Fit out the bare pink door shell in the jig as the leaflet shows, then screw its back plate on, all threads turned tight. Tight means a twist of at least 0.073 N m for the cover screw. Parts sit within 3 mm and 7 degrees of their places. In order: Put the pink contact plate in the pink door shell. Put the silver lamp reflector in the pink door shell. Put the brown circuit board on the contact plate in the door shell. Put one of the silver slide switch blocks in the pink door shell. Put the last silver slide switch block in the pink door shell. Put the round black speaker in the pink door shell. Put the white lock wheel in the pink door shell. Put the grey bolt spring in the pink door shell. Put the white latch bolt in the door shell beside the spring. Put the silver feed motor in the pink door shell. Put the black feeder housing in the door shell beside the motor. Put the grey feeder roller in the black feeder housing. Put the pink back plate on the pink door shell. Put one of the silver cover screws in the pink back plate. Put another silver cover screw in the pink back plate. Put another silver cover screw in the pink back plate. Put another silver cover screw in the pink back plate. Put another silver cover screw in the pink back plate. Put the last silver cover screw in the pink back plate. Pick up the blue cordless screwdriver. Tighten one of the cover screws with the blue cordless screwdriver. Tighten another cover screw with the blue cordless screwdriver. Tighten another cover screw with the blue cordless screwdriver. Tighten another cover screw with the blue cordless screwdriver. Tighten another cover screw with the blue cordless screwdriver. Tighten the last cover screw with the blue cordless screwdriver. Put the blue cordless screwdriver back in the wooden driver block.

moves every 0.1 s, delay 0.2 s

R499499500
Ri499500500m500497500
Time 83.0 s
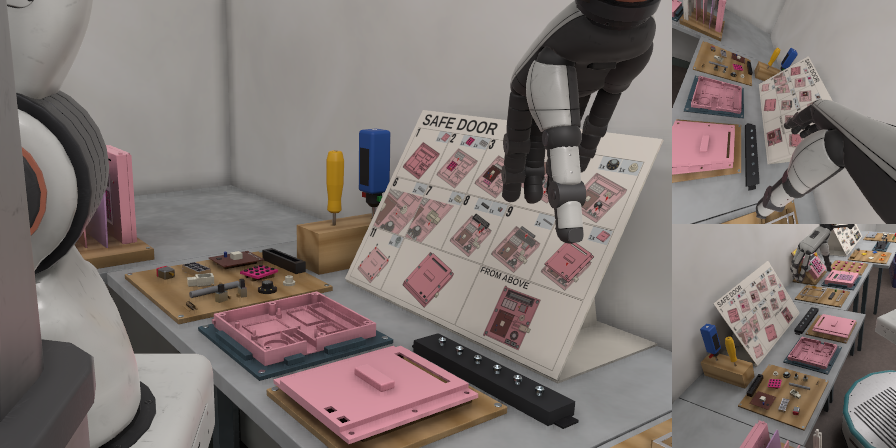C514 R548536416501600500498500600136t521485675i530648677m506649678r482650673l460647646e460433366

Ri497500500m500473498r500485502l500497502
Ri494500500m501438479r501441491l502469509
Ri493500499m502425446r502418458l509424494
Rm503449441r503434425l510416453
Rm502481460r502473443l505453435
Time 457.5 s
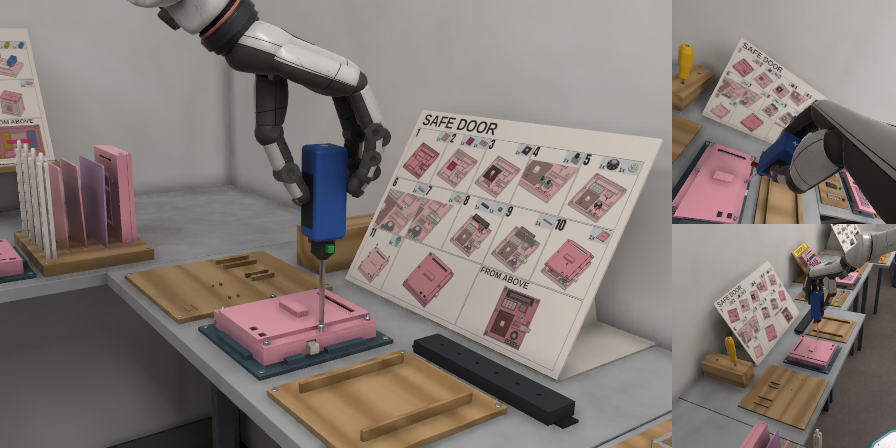C514 R495538450515599506592484536037t521538676i530595677m505598678r482591673l461594655e363440416

R498507501
R498507501500501501500
hold
hold
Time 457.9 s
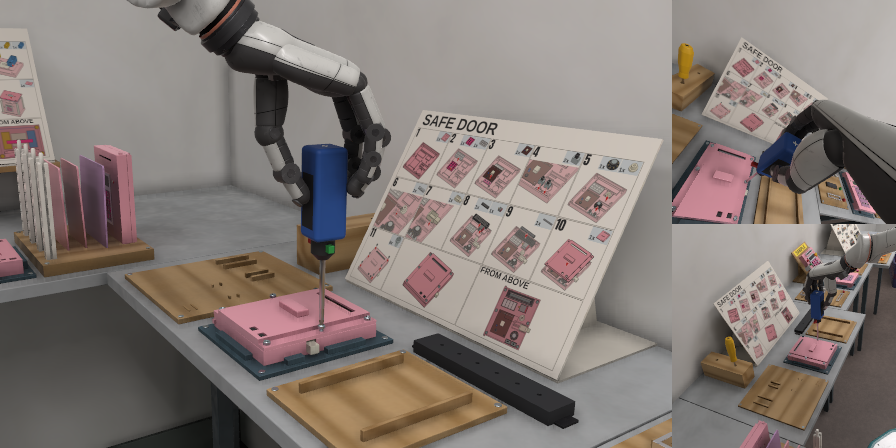C514 R495538450515599506592484536037t521538676i530595677m505598678r482591673l461594655e363440416

Rt503528492
hold
R499507500499501500500
hold
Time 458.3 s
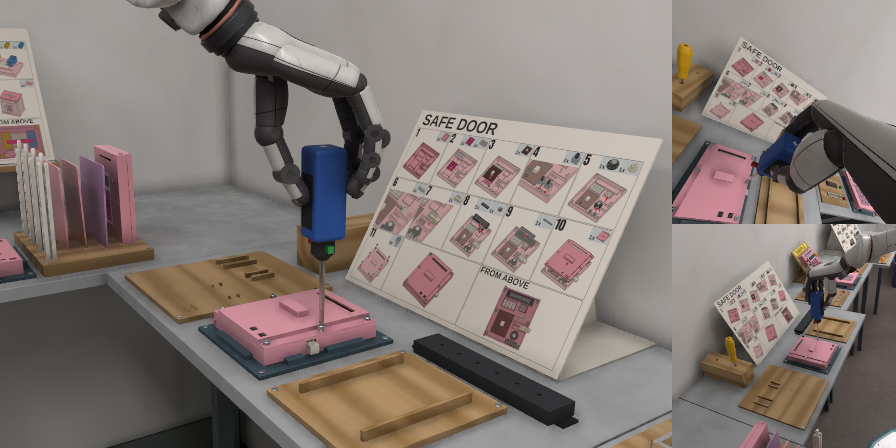C514 R495538450515599506592484536037t521538676i530595677m505598678r482591673l461594655e363440416

hold
hold
R498506501500501501500
hold
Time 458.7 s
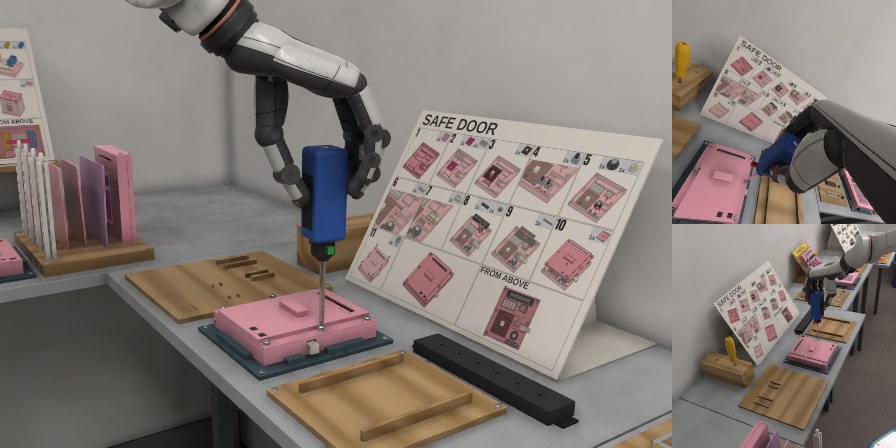C514 R495538450515599505592484535037t521538676i530595677m505598678r482591673l461594655e363440416

R498507500
hold
hold
hold
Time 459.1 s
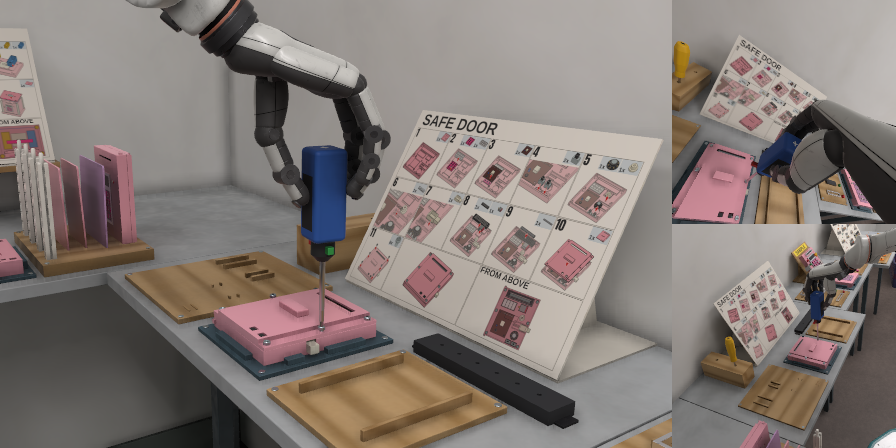C514 R495538450515599505593484534037t521538676i530595677m505598678r482591673l461594655e363440416

R499507501500501500500
hold
R498507500
hold
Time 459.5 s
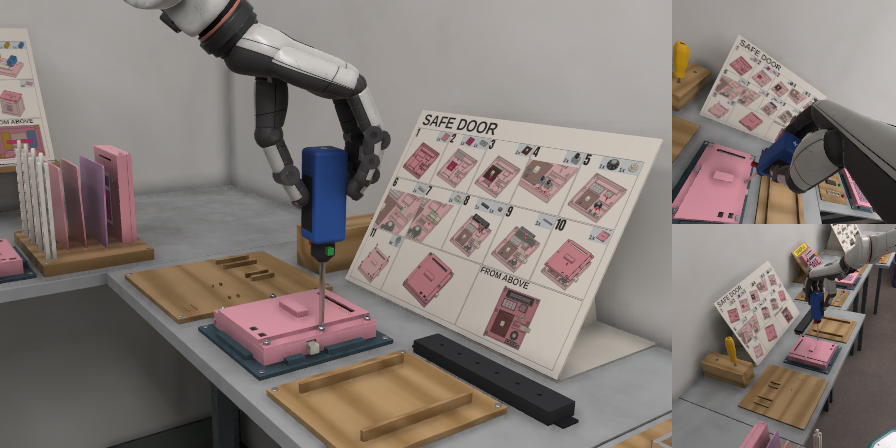C514 R495538450515599506593484533037t521538676i530595677m505598678r482591673l461594655e363440416

hold
R498507501500501501500
hold
Rt504528491m501486495
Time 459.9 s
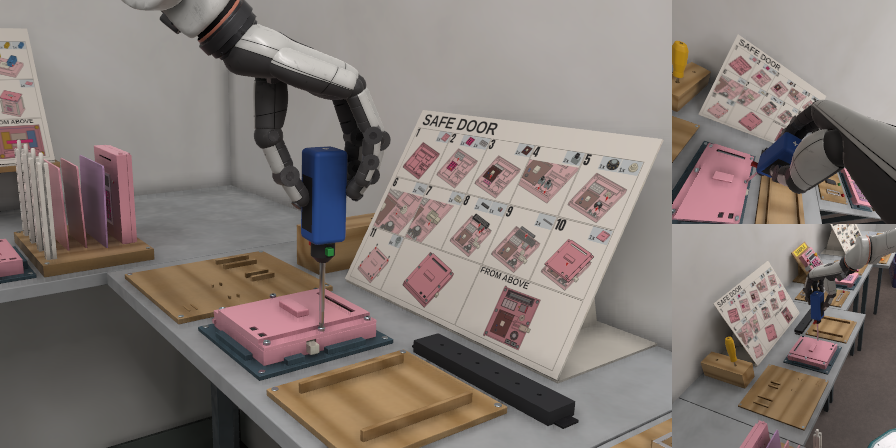C514 R495539450515599505593484533037t521538676i530595677m505598678r482591673l461594655e362440416

R499507500
hold
R498507500
R498507501500501500500
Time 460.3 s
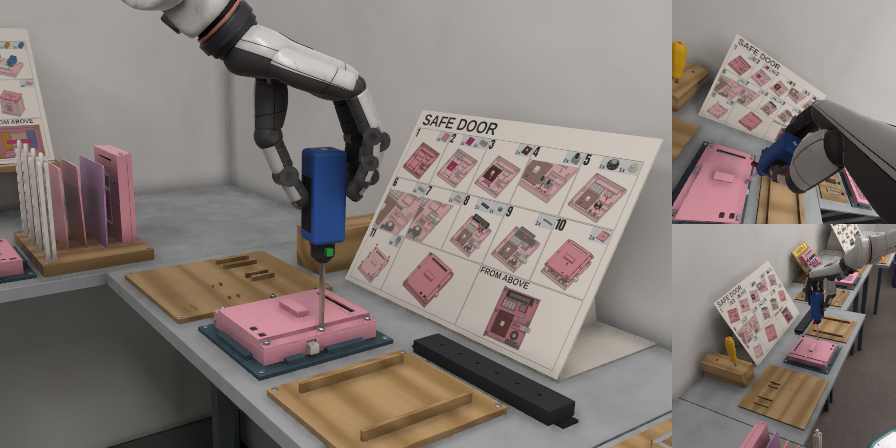C514 R495539450515599506593484532037t522538676i530595677m505597677r482591673l461594655e363440416

R498507501
R498507500499501501500
hold
R500499500500500500500
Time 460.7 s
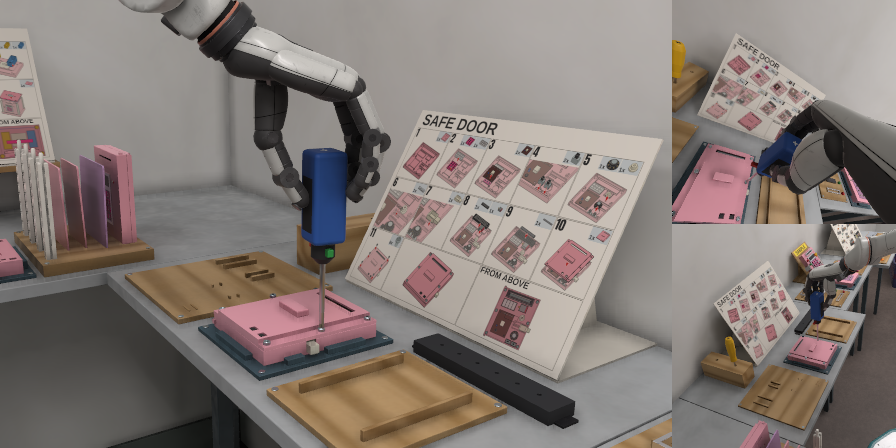C514 R495539450515599505594484531037t521538676i530595677m505597677r482591673l461594655e363440416

hold
hold
Rt510530492
hold
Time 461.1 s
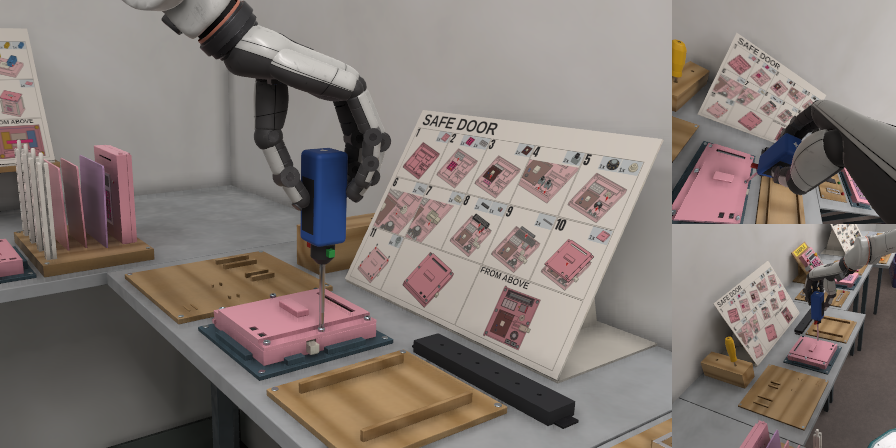C514 R495539450515599505593484532037t516538676i530593677m506598678r482591673l461594655e363441416

Rt512530492
hold
R499500500500500500500
R499500500500497500500
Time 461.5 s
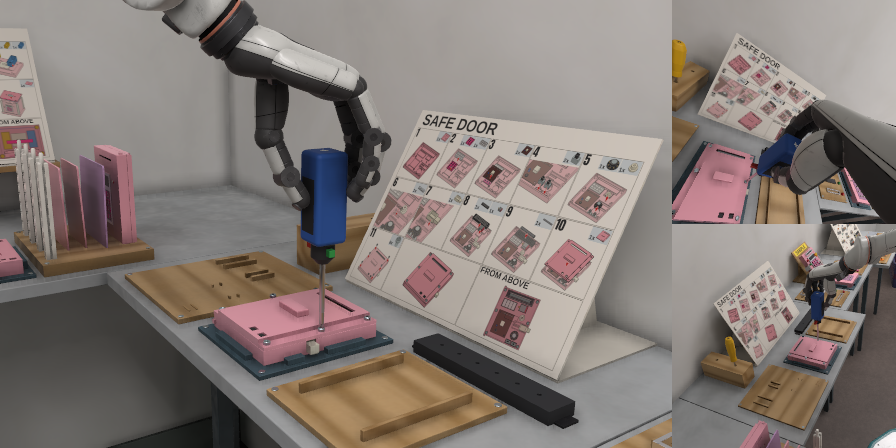C514 R495539450515599505593484532037t519537676i530594677m506597678r482591673l461594655e363440416

R499500500500494499500
R499500500500493499500
R500500500500495500500
R500500500501498500500
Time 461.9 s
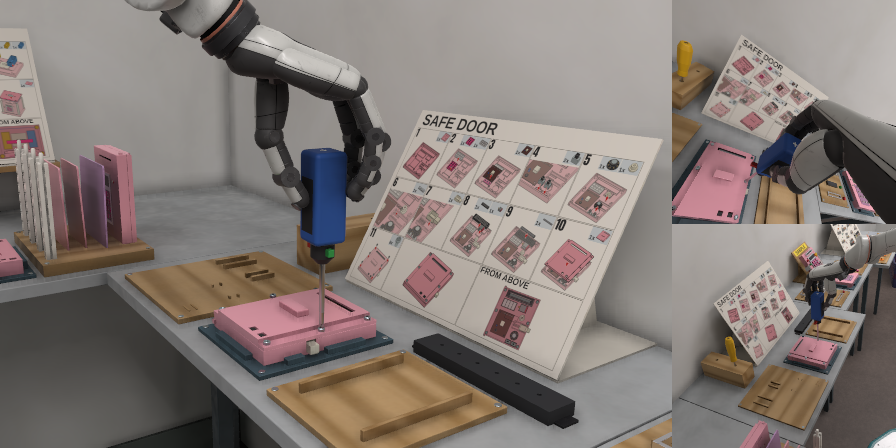C514 R495539450515599506591484539037t522538676i530595677m506597677r482591673l461594655e364441416

hold
hold
hold
R500498501500499500500
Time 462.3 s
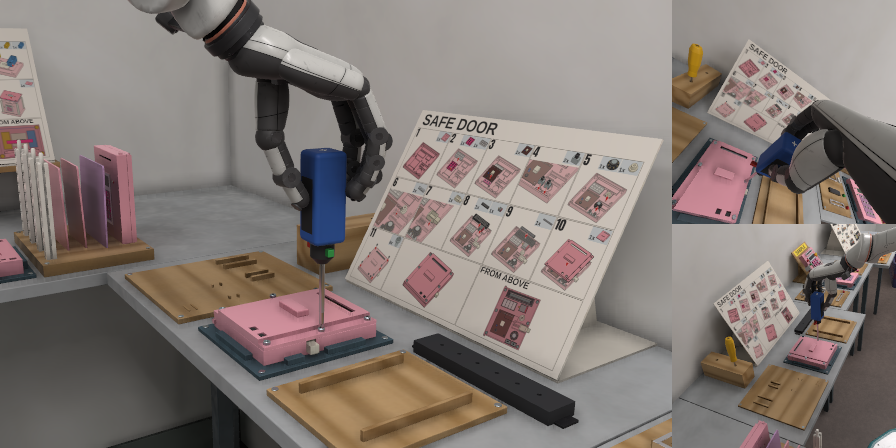C514 R495539450514599507589484542037t523538677i530595677m506596677r482591673l461594655e364441416

R500496501500497500500
R500496500500494499500
R499495500500491499500
R500496500501490499500t501530491m501488496
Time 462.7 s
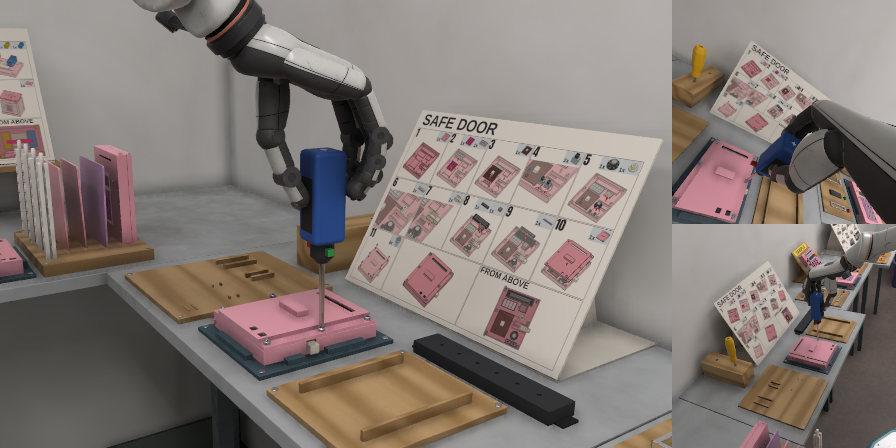C514 R495539450514599507587485547036t525538677i530595677m505596677r482591673l461594655e365441416

R500496500501491499500
R499497500501495500500
R499497500
Rt500529491
